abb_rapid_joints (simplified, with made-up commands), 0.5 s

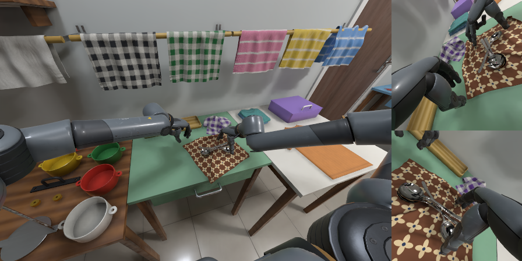R joints 90 96 -121 123 39 -28 73, 548 -320 818, 1 1 -100, 99 10 1, 96, tips 17 -10 123, 29 103 125, 6 104 125, -13 40 67. L joints 91 34 -93 87 87 -32 15, 622 -111 856, 3 -5 -100, -49 87 -6, 31, tips 17 -23 124, 26 -70 125, 6 -70 125, -13 -40 66. Torso joints 554. Base. Head -17 40. Camera 131 -26 1319, 73 -23 -64, -30 -95 0
T_ROB_R: MoveAbsJ [90.4,95.9,-121.3,122.9,39.3,-27.8,72.7], v10, fine, tool0;
T_ROB_R: g_MoveTo 96.0;
T_ROB_R: Set_thumb [16.6,-10.5,122.6];
T_ROB_R: Set_index [28.7,102.6,124.7];
T_ROB_R: Set_middle [5.6,103.6,124.9];
T_ROB_R: Set_ring [-13.1,40.1,66.9];
T_ROB_L: MoveAbsJ [91.2,34.4,-92.9,87.0,87.2,-31.8,14.7], v10, fine, tool0;
T_ROB_L: g_MoveTo 30.6;
T_ROB_L: Set_thumb [16.8,-23.0,123.7];
T_ROB_L: Set_index [25.6,-70.0,124.7];
T_ROB_L: Set_middle [5.6,-70.1,124.7];
T_ROB_L: Set_ring [-13.1,-40.3,66.4];
Set_torso [554.1];
Set_base [0.0,0.0,0.0];
Set_head [-17.3,40.0];

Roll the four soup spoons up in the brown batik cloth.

T_ROB_R: MoveAbsJ [88.0,94.7,-120.7,121.6,36.1,-26.8,75.4], v30, fine, tool0;
T_ROB_R: g_MoveTo 95.5;
T_ROB_R: Set_thumb [16.7,-10.5,122.7];
T_ROB_R: Set_index [28.4,102.8,124.9];
T_ROB_R: Set_middle [5.6,103.7,124.8];
T_ROB_R: Set_ring [-13.3,40.1,67.0];
T_ROB_L: g_MoveTo 30.3;
T_ROB_L: Set_thumb [16.8,-22.8,123.6];
T_ROB_L: Set_index [25.8,-70.6,124.8];
T_ROB_L: Set_middle [5.6,-70.7,124.8];
T_ROB_L: Set_ring [-13.3,-40.3,66.5];
